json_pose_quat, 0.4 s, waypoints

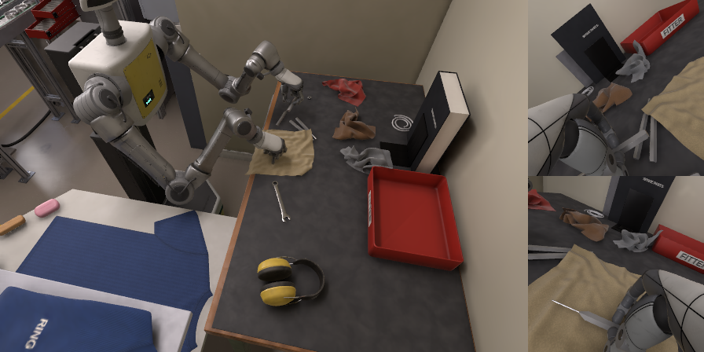R 629 -70 929, 0 24 -97, 100 3 0, 0, tips 18 40 123, 19 63 124, 7 48 68, -11 47 60. L 661 161 1003, 9 -1 -100, -99 13 -9, 0, tips 18 -40 122, 19 -62 124, 7 -49 68, -11 -46 61. Base. Camera 775 -879 1820, -14 61 -78, 98 22 -1
{"right": {"position": [0.629, -0.070, 0.929], "rotation": [0.086, -0.692, -0.711, -0.086], "gripper": 0.000, "thumb": [0.018, 0.040, 0.123], "index": [0.019, 0.063, 0.124], "middle": [0.007, 0.048, 0.068], "ring": [-0.011, 0.047, 0.060]}, "left": {"position": [0.661, 0.161, 1.003], "rotation": [0.032, -0.661, 0.749, -0.034], "gripper": 0.000, "thumb": [0.018, -0.040, 0.122], "index": [0.019, -0.062, 0.124], "middle": [0.007, -0.049, 0.068], "ring": [-0.011, -0.046, 0.061]}, "base": [0.000, 0.000, 0.000]}

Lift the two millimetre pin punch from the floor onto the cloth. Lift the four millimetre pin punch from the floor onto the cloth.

{"right": {"position": [0.629, -0.070, 0.930], "gripper": 0.002, "thumb": [0.018, 0.038, 0.122], "index": [0.019, 0.065, 0.124], "middle": [0.007, 0.048, 0.069]}, "left": {"position": [0.661, 0.161, 1.004], "thumb": [0.015, -0.049, 0.119], "index": [0.020, -0.055, 0.120], "middle": [0.007, -0.048, 0.068]}}
